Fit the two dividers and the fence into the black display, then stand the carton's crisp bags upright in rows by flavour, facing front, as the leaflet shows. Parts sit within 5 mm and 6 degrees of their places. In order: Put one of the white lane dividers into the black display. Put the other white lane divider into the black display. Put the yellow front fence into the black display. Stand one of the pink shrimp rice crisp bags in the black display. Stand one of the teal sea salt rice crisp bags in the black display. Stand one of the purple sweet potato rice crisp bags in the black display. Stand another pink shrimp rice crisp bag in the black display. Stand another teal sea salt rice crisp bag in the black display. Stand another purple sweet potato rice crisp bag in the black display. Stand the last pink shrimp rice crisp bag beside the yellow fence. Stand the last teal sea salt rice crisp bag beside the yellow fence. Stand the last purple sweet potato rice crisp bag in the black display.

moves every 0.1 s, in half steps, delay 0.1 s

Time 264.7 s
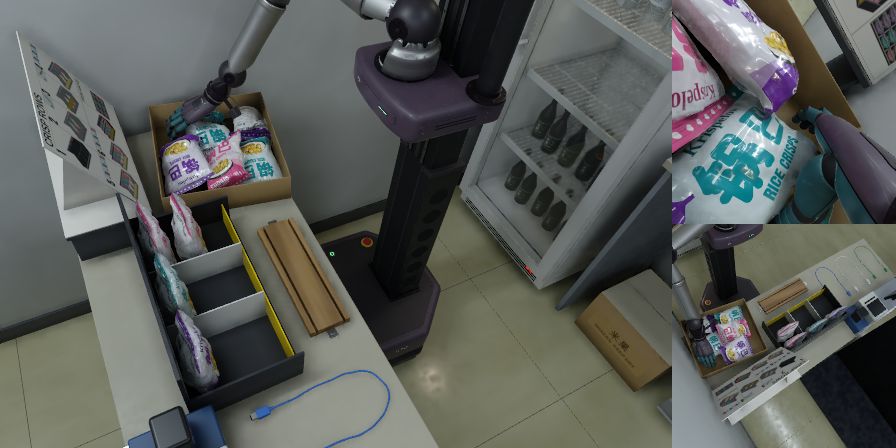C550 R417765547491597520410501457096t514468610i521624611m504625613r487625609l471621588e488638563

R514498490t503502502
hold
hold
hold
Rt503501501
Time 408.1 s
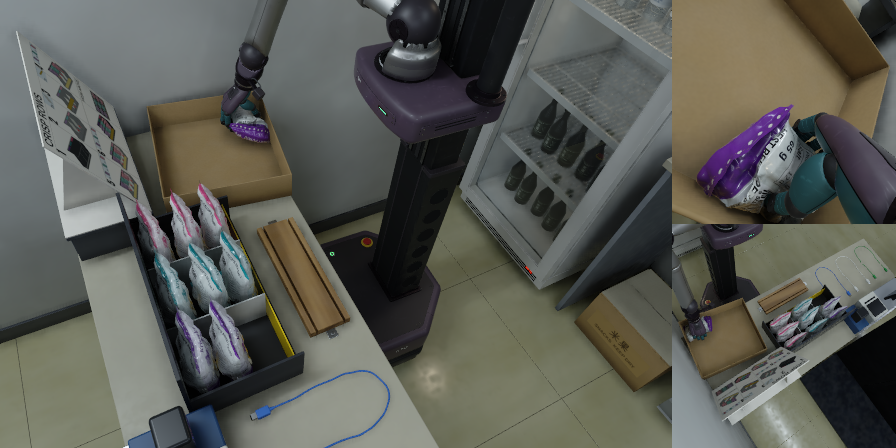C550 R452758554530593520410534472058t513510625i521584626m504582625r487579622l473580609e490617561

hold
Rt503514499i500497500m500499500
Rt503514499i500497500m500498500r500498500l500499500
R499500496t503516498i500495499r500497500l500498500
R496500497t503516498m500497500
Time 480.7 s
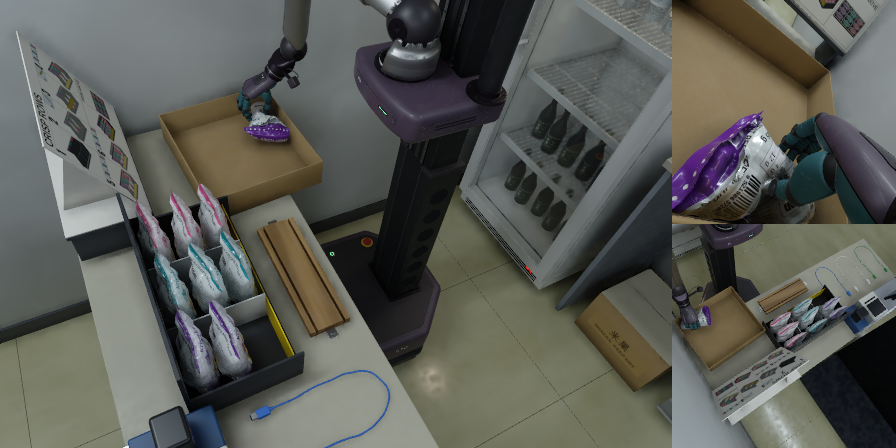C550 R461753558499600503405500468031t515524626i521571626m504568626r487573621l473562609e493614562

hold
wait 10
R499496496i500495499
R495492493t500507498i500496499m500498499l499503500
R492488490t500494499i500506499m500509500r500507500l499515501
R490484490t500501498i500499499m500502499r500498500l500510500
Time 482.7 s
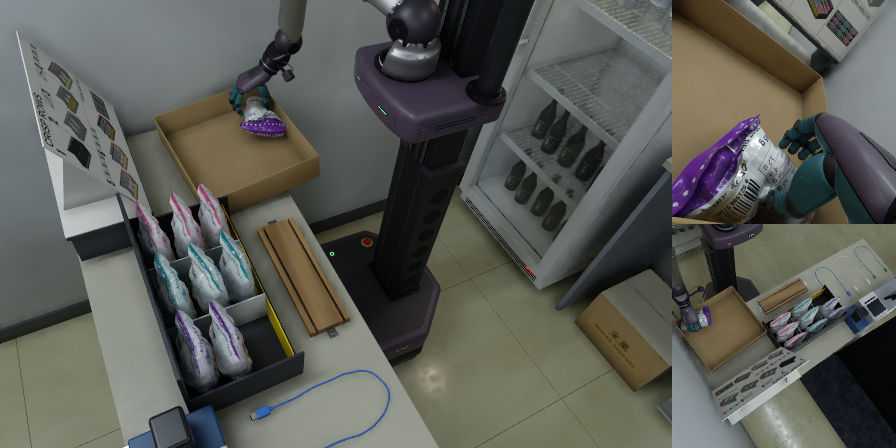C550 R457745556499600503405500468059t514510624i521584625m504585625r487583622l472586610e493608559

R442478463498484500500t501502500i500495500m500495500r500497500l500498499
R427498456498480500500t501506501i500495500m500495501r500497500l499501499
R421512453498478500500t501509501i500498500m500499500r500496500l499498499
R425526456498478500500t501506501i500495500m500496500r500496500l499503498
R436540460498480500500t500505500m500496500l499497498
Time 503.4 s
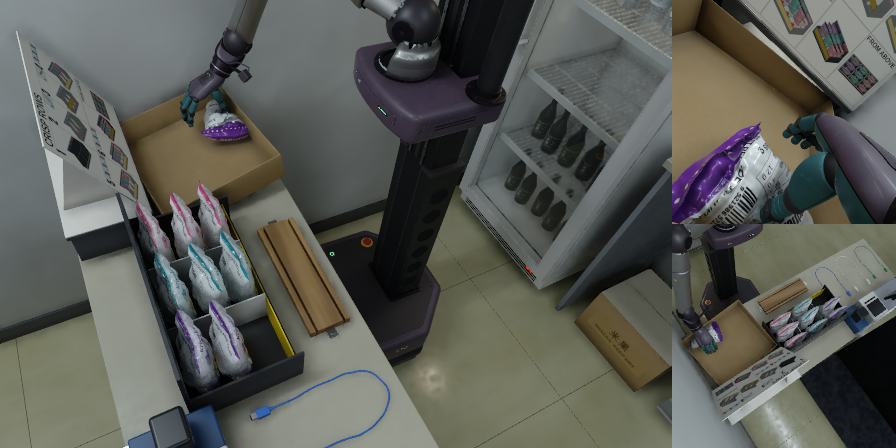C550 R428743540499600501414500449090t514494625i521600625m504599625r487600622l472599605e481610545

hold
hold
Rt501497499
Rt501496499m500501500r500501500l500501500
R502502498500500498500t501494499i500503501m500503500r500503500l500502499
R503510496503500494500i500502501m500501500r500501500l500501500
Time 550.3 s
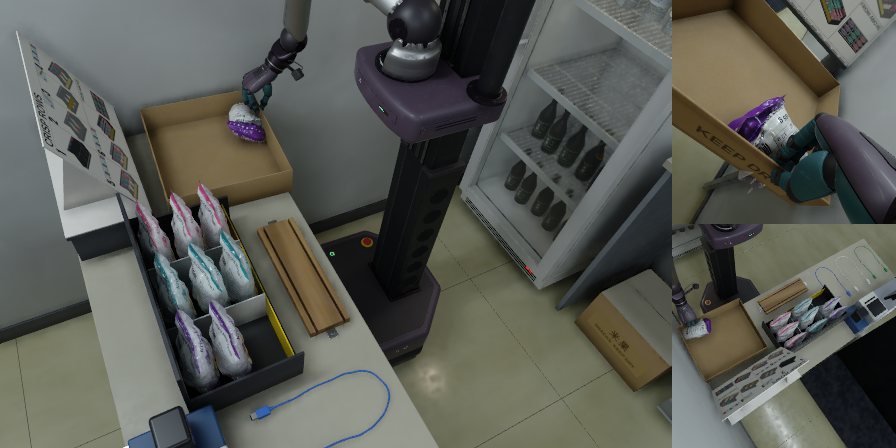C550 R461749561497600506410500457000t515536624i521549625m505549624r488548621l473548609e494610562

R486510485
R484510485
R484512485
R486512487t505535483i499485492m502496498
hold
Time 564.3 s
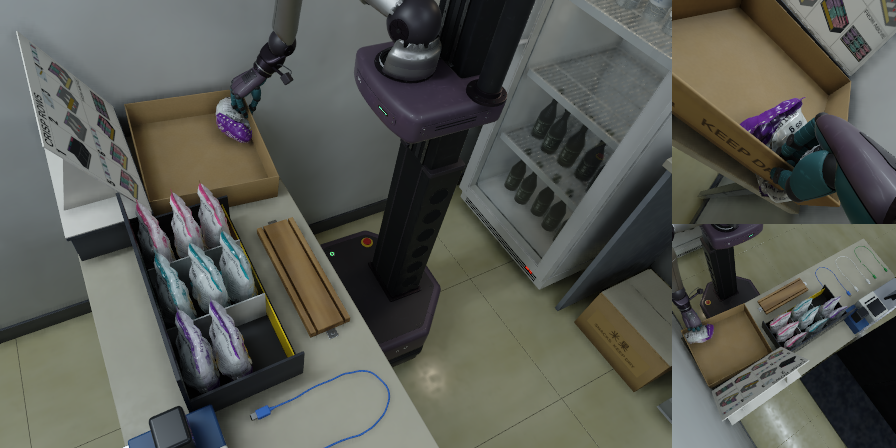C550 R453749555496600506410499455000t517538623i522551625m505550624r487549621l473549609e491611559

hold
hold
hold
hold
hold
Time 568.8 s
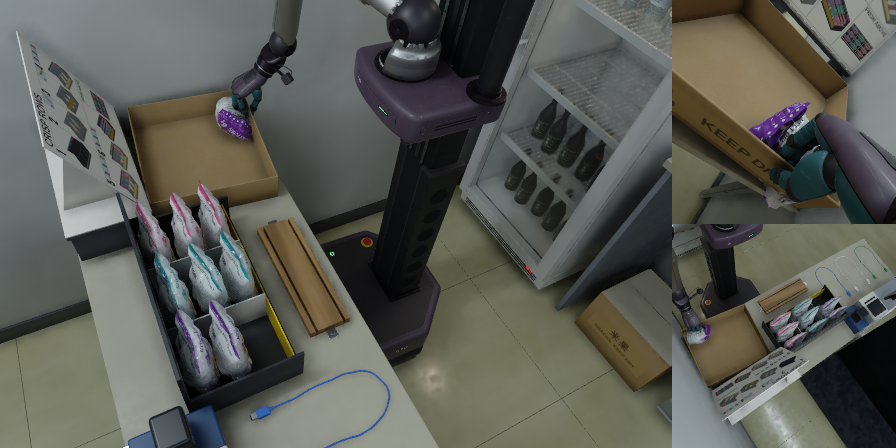C550 R454749555497600506410500456000t517537624i522550625m505549623r487548621l473549609e491611559

R504502501
R504500501t502532485m500493497
R506500501t501521491i498491495m499501499r500505501l498506501
Rt499498499i499510500m499516502r499517502l497518502
R506502499t498480501i500521501m499526501r500524501l499526501
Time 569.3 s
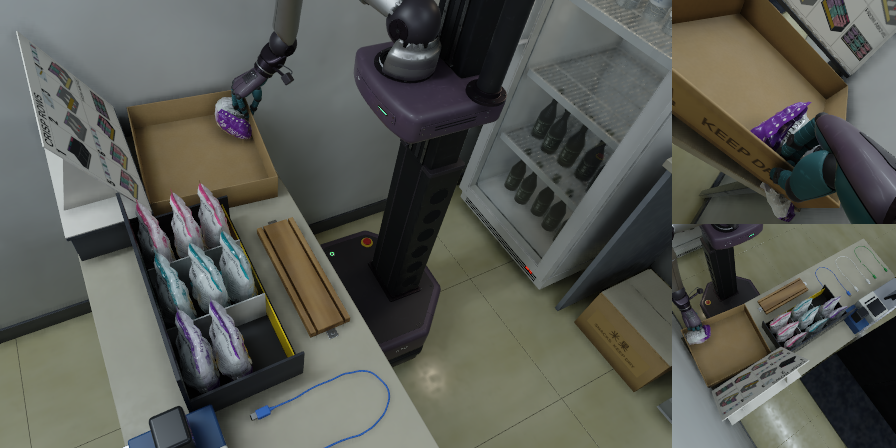C550 R454749555496600506410499456000t517537624i522551625m505550624r487549621l472549609e491611559

Rt498475502i500521501m500525502r500524500
Rt498480501i500520499m500521500r502517498l501512499
Rt500493500i498517498m500515500r501512498l502507499
Ri498512498r501507499
Rr499501501
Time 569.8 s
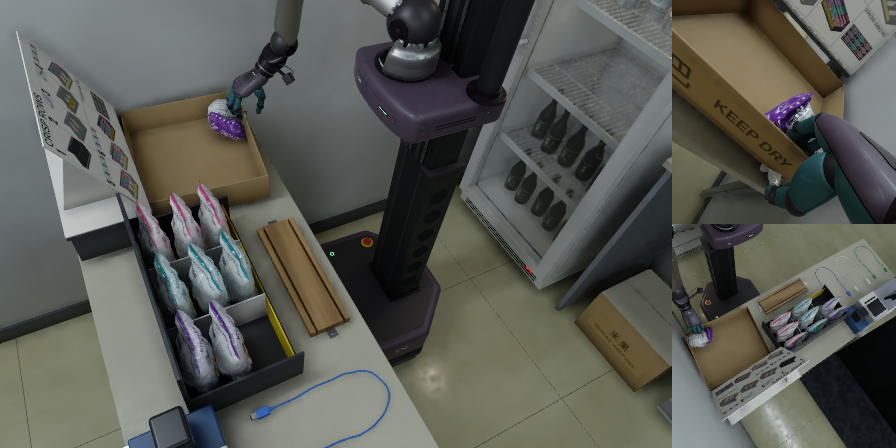C550 R455749555497600506410500456047t515516624i522577625m504578624r488578621l472576610e491611559

Rr499497501
Ri499500500m500500501
Ri500498500m500498501r500496500
Ri500496501m500497501l499500500
Ri501496501m500496501r500496500
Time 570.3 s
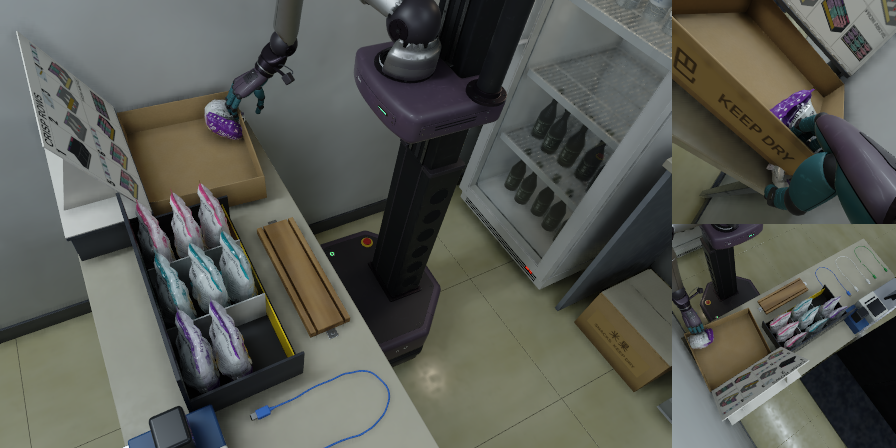C550 R454749555496600506410499456052t515517624i520584624m504583625r487580622l473579609e491611559

Ri501496501m500496501
Ri501496500m500497500r500497500
Ri500496500m500498500r500499500
Ri500496500m500498499
Rr500501500
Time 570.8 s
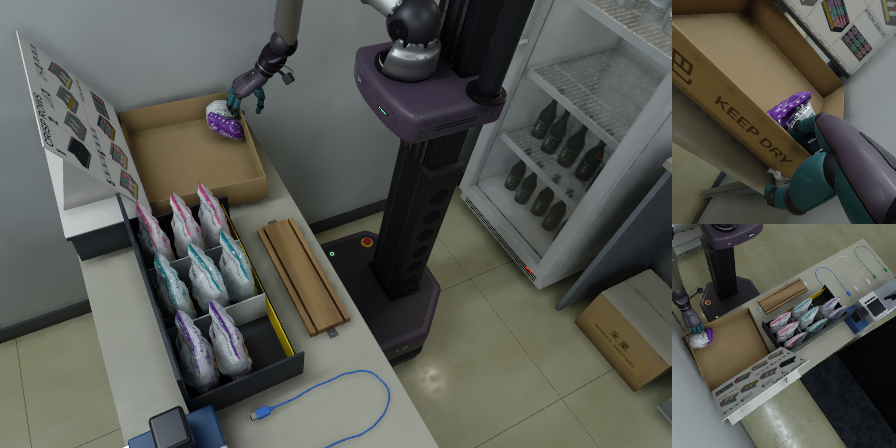C550 R454749555496600506410499456046t515517624i521579625m504577626r487576622l472580609e491611559

hold
Ri500497500r500501500
hold
Rr500501500
Rm500501501
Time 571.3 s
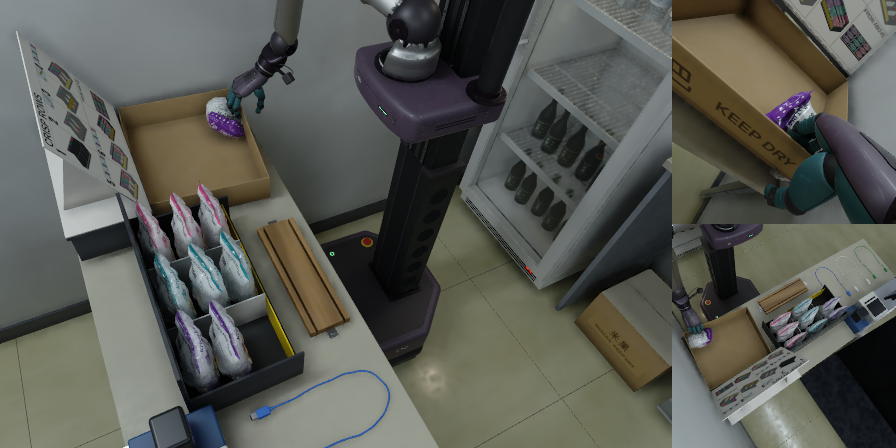C550 R455749555496600506410499456044t515517625i521577625m504576625r487577622l472580609e491611559

hold
hold
Rm500501500
Rm500502500r501501500
hold
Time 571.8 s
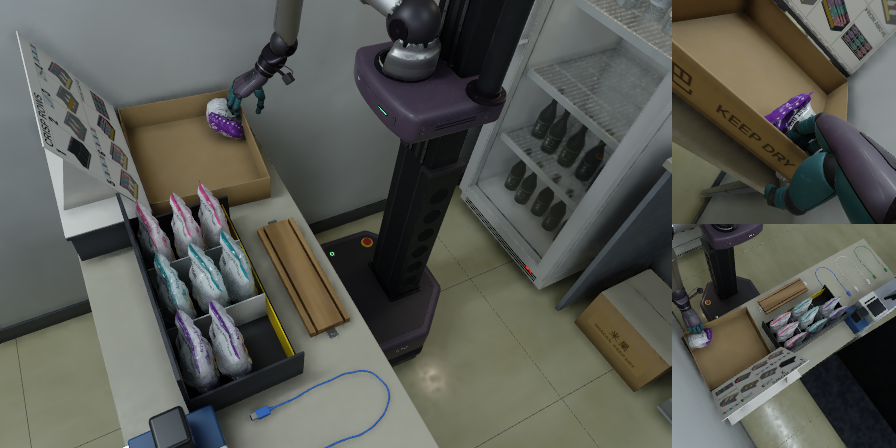C550 R455749555497600506410500456045t515517625i521577625m504576626r487577622l472580609e491611559

hold
Rr500501500
hold
hold
Ri501496500r499501500
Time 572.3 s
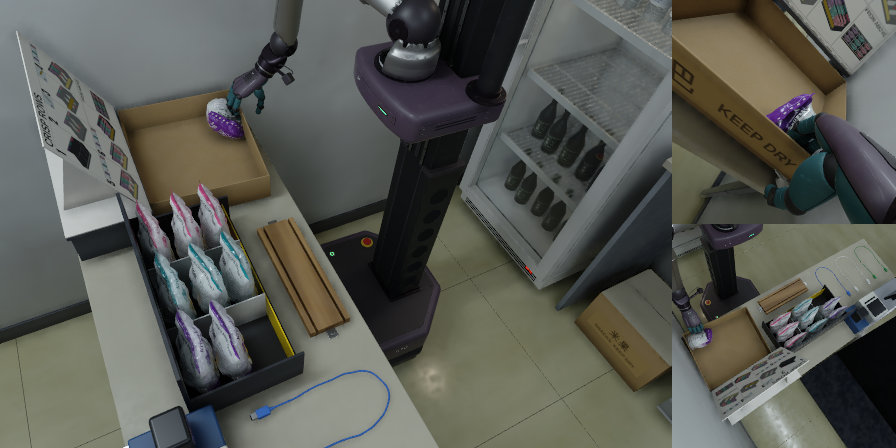C550 R454749555497600506410500456046t515517625i521578625m504577626r488577622l472580609e491611559

Rr499500500
hold
Ri500496500
hold
Ri499497500m500501500
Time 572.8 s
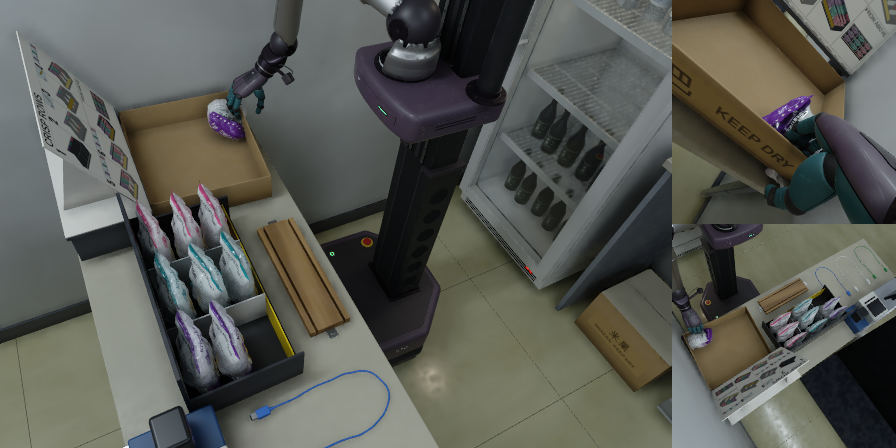C550 R454749555497600506410500456045t515517625i522577626m504576625r487577622l472580609e491611559

hold
Ri499497499
hold
hold
Rm499502500
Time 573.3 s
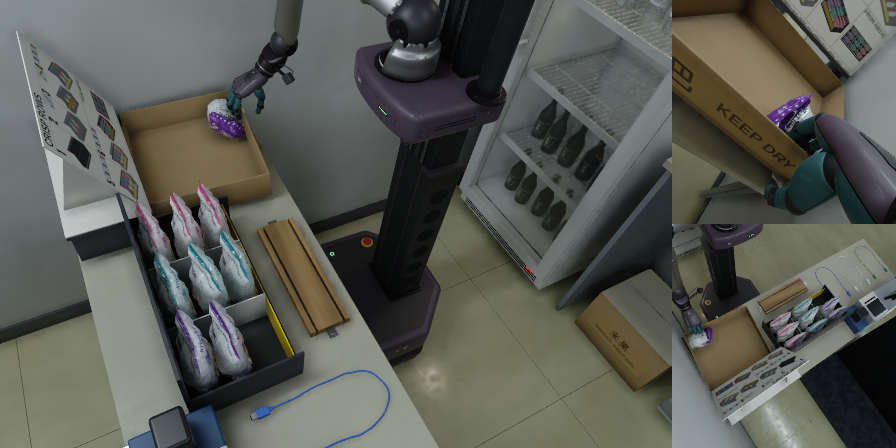C550 R455749555496600506410499456044t515517625i521576625m504576625r487577621l472580609e491611559

hold
Rm500503500r501500500
Ri500498500
hold
Ri500498500
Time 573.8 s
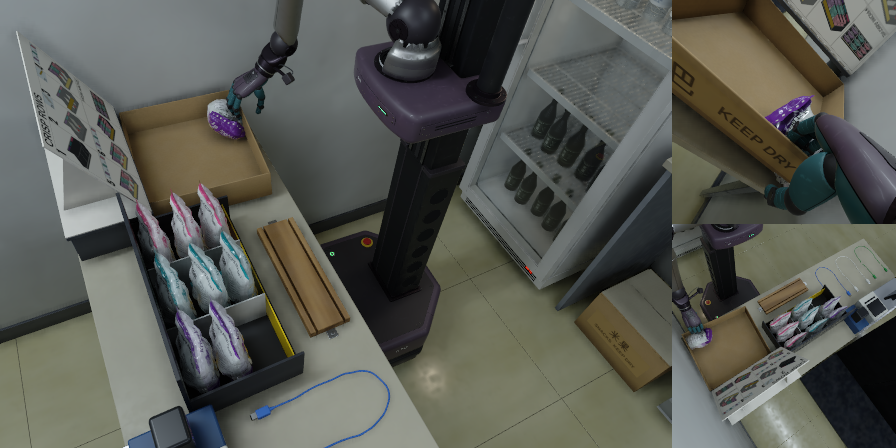C550 R455749555497600506410500456045t515517625i521576625m504576625r488577621l472580609e491611559

Rr499500500
hold
Rm500502501
hold
hold
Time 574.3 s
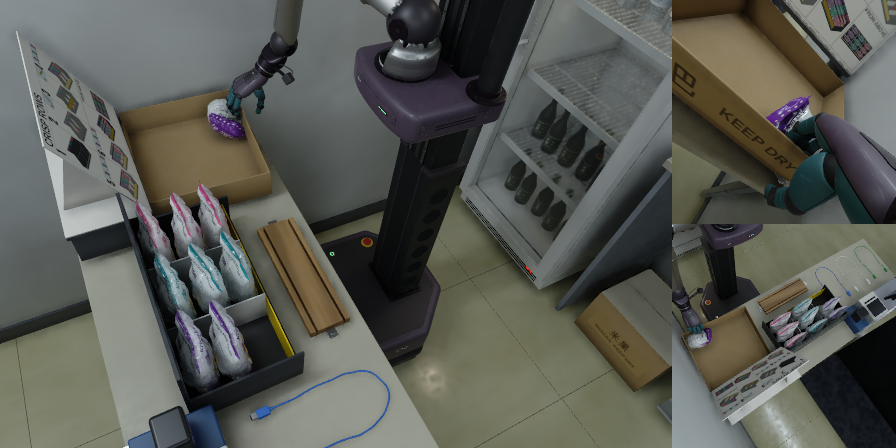C550 R455749555497600506410500456045t515517625i521576625m504577625r487577621l472580609e491611559

hold
hold
Ri500499499
hold
hold
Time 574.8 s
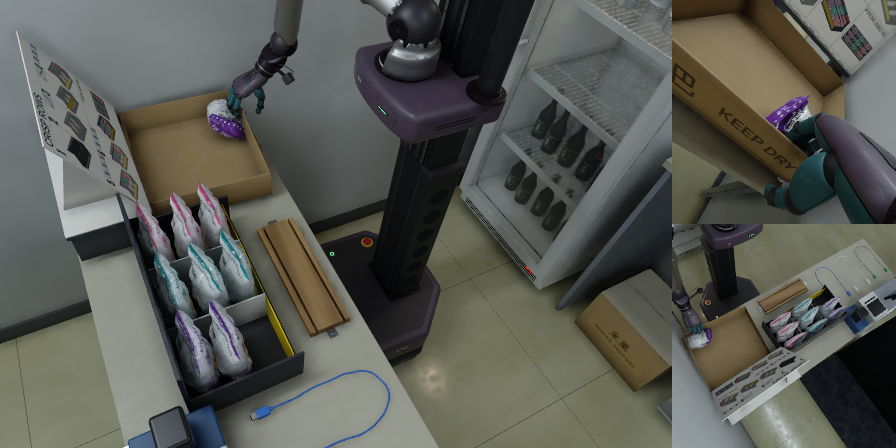C550 R455749555497600506410500456045t515517625i521576625m504577625r487577621l472580609e491611559

hold
hold
Ri500497500m500501500
hold
hold
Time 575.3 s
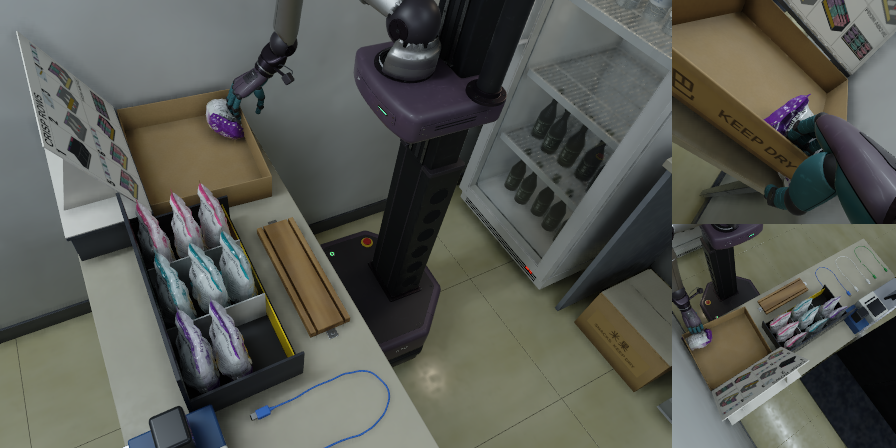C550 R454749555497600506410500456046t515517625i521577625m504578626r487577621l472580609e491611559

Ri501497501m500501500
hold
hold
Ri500497500m500501500
hold
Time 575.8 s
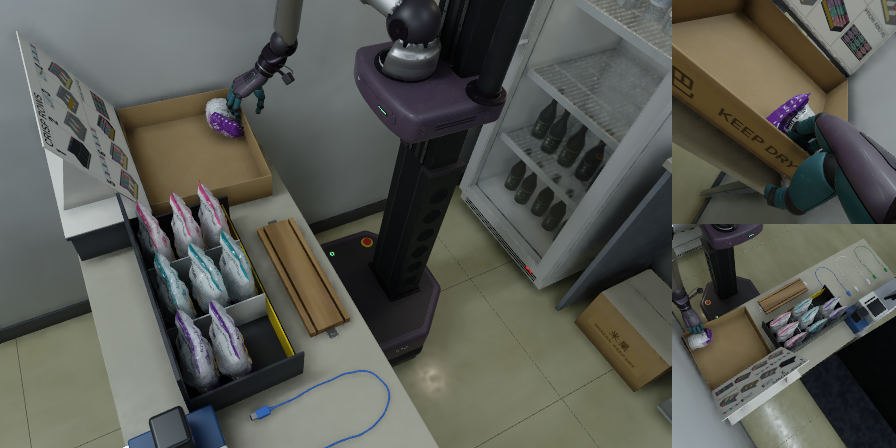C550 R454749555497600506410499456045t515517625i522577626m504577625r487577621l472580609e491611559

Rm500501500
Ri499497499
hold
hold
hold
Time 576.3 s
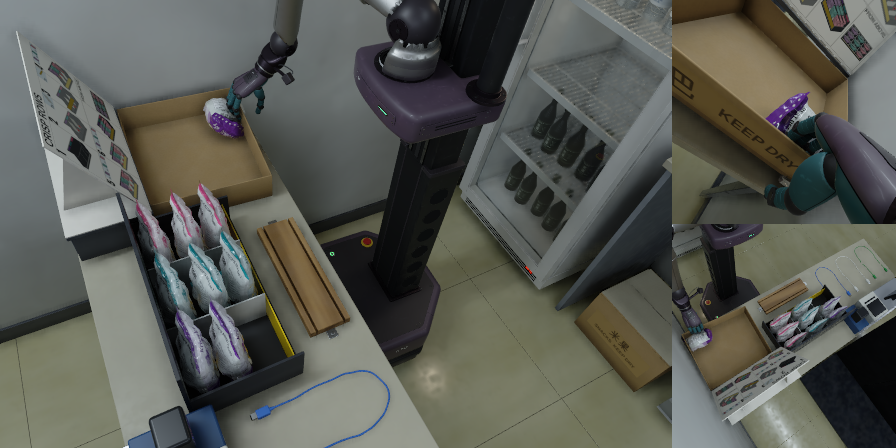C550 R455749555497600506410499456045t515517625i521577626m504577625r487577621l472580609e491611559

hold
hold
hold
Rm500502501
hold
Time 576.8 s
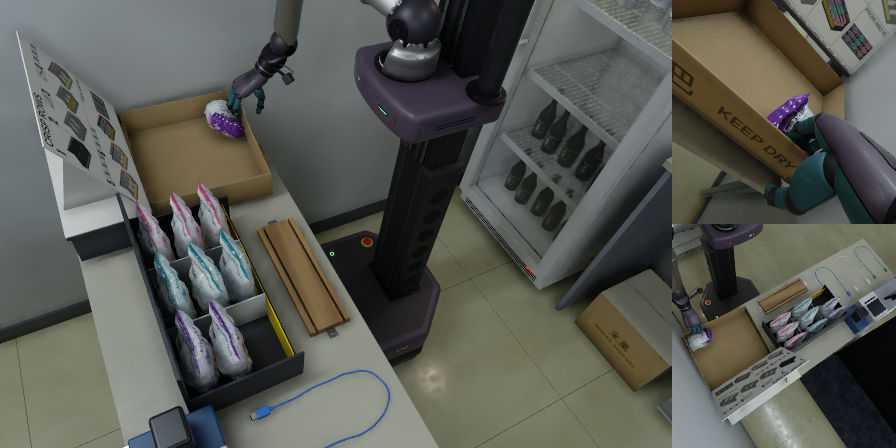C550 R455749555497600506410500456044t515517625i521576625m504576625r487577621l472580609e491611559

Ri500499500
hold
R502498498t500505500i500499500m500499500r500495500l500495500
R504488499i500499500
R504484499t500505500i500499500r500495500e508484501
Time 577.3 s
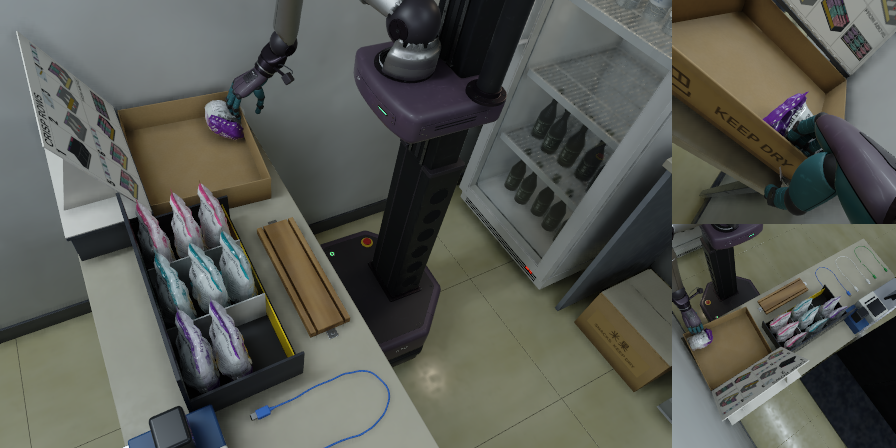C550 R454749555496600506410499456045t515517625i521578625m504578626r487576621l472579609e491611559

R504488501t500505500r500501500l500495500
Rl500495500
R502496498t499504500i500501500l500495500
Rt499504500l501500500
Rt500504500
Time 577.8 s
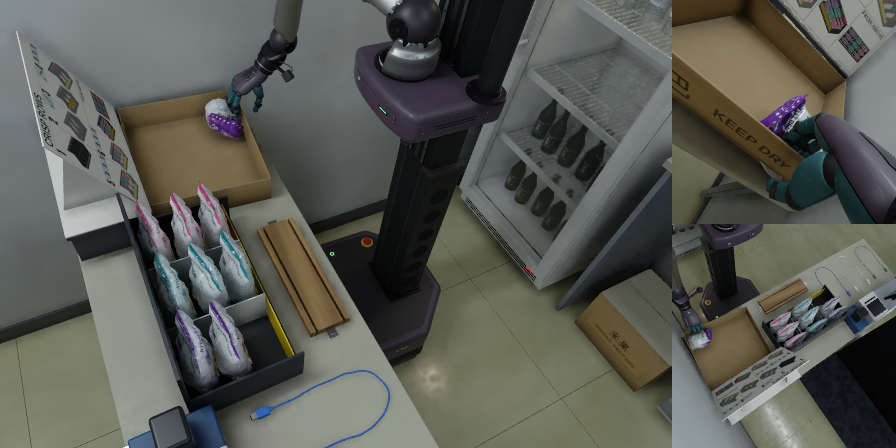C550 R454747555497600506410500456037t516524625i521577625m504576626r487576622l472572609e492609559

Rt500504500
Rt500504500
Rt500504500
Rt500504500
Rt500504500
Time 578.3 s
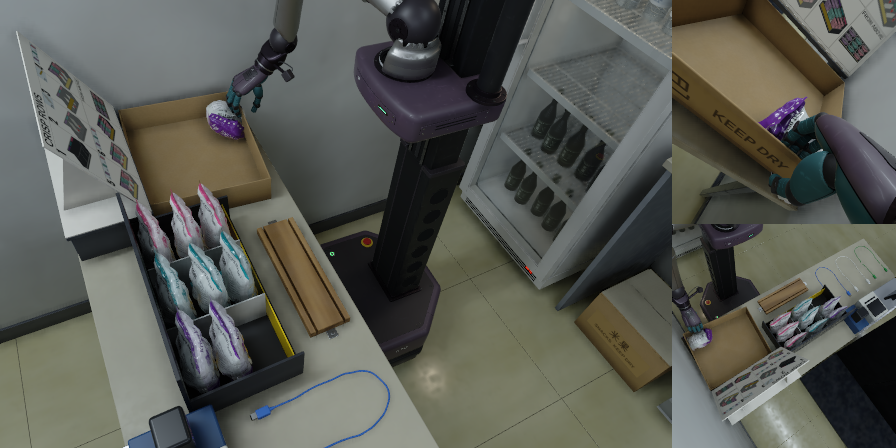C550 R454747555497600506410500456032t515530625i521577625m504576626r487576622l473573609e492609559

Rt500504500
Rt500504500
Rt500504500
Rt500504500l500501500
Rt500504500
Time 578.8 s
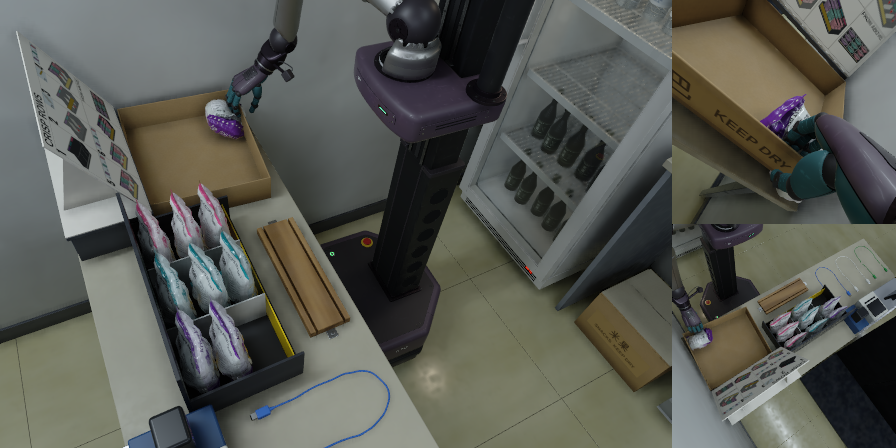C550 R454747555497600506410500456026t515536625i521578625m504576626r487576622l473573609e492609559

Rt500504500
Rt500504500
Rt500505500l500501500
R502500500500500500500t500506500
R502500500
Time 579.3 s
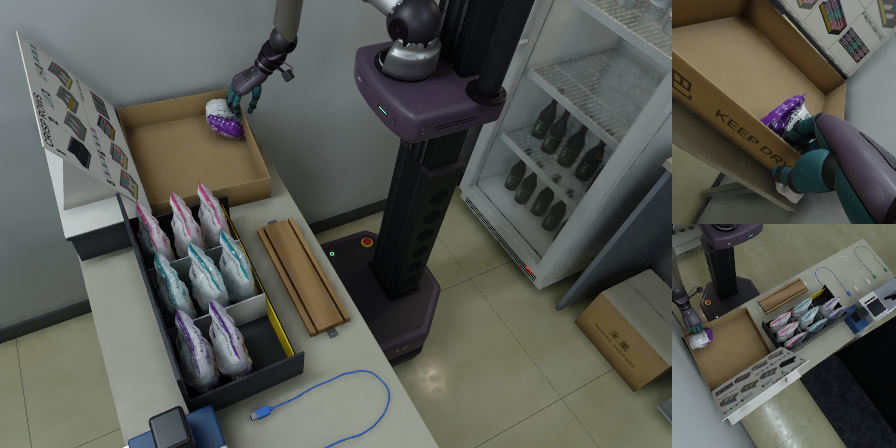C550 R454747555497600506410500456021t515542625i521578625m504577626r487576622l473574609e492609559

hold
Rt500506498i500494500m500495499r500499500
Rt501517493i500488499m500491498r501498500
Rt503528486i500482497m500488497r501496499l500499500
Rt504529483i500481495m500488497r500495499
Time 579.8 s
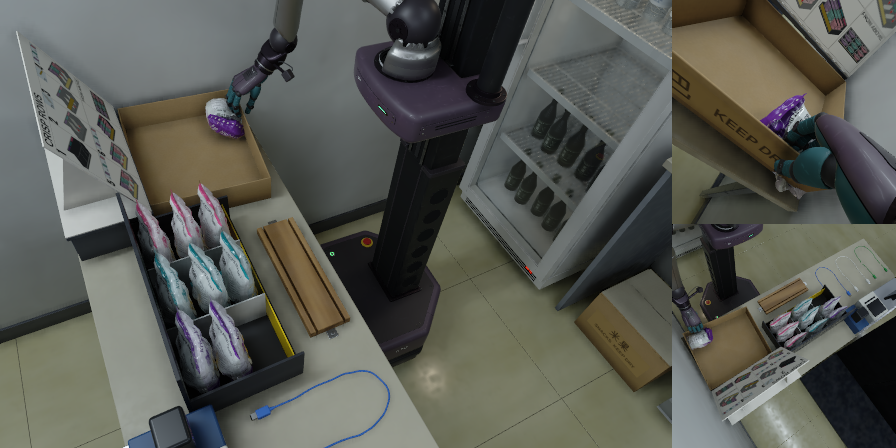C550 R454747555497600506410500456007t516552623i521574625m504574625r487575622l473575609e492609559

Rt503524486i500483496
Ri499483495r500497500l500499500
Rr500497500
Rm501490497l500499500
Rr500496499l500499500
